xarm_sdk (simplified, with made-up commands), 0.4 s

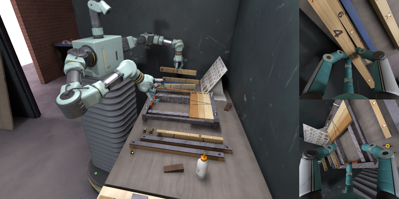R 462 -93 257, 39 58 -71, -65 -38 -66, 72, tips 0 -44 147, 38 22 146, -38 22 147. L 347 692 139, -3 12 -99, 6 -99 -12, 12, tips 0 26 147, 6 -6 145, -5 -6 146. Base. Camera 779 -850 663, -39 79 -48, 91 42 -3
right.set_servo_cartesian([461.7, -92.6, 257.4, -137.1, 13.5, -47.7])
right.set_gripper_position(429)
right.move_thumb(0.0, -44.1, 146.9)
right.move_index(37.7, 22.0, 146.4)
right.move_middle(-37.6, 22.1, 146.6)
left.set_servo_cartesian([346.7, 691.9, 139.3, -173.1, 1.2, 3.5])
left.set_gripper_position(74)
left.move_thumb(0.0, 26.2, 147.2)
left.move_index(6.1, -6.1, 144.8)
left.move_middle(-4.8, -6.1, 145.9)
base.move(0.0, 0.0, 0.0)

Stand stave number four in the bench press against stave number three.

right.set_servo_cartesian([436.1, -42.0, 259.4, -143.4, 40.1, -71.1])
right.move_thumb(0.0, -44.3, 147.0)
right.move_index(37.7, 22.1, 146.3)
right.move_middle(-37.8, 22.3, 146.6)
left.set_servo_cartesian([364.7, 578.9, 180.0, -177.1, 3.4, -5.0])
left.set_gripper_position(0)
left.move_thumb(0.0, 6.1, 138.7)
left.move_index(-10.6, 5.9, 132.2)
left.move_middle(13.3, 7.3, 131.6)
